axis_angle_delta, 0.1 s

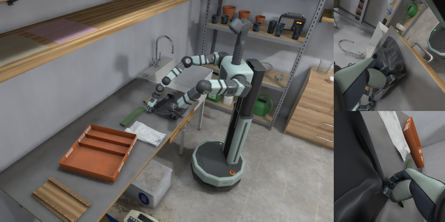R 663 -40 862, 11 -21 -97, 65 75 -9, 3, tips 14 39 98, 17 52 103, 3 57 103, -11 59 102. L 508 89 888, 15 -14 -98, 38 92 -7, 0, tips 15 -40 101, 18 -50 106, 4 -46 104, -10 -42 102. Base. Camera 740 1450 2039, -11 -78 -62, -99 11 3

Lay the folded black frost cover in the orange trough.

right position: -0.1 -0.3 -0.1; rotation: -0.93 0.24 -0.29 0.2; gripper: 0.0; thumb: 0.0 0.2 0.1; index: 0.0 -0.5 0.0; middle: 0.0 -0.5 -0.1; ring: 0.0 -0.5 0.0
left position: 0.0 0.0 0.0; thumb: 0.2 -2.4 -1.5; index: -0.2 2.3 -1.1; middle: 0.0 0.8 -0.5; ring: 0.0 0.0 0.0
base: 0.0 0.0 0.0
